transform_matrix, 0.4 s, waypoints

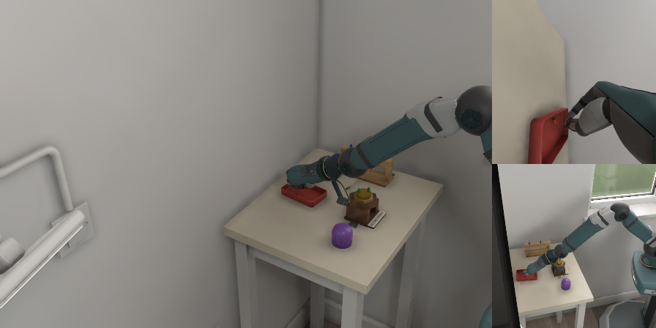R 748 152 46, 57 -32 -76, 63 76 15, 0, tips 15 38 124, 16 55 125, 6 45 63. Camera -292 991 923, 72 -46 -51, -56 -82 -5
matrix: -0.530 0.630 0.568 0.748 0.562 0.762 -0.321 0.152 -0.635 0.149 -0.758 0.046; gripper: 0.000; thumb: 0.015 0.038 0.124; index: 0.016 0.055 0.125; middle: 0.006 0.045 0.063

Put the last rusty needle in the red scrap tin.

matrix: -0.531 0.629 0.568 0.747 0.562 0.763 -0.319 0.153 -0.634 0.150 -0.759 0.039; thumb: 0.015 0.035 0.124; index: 0.016 0.058 0.125
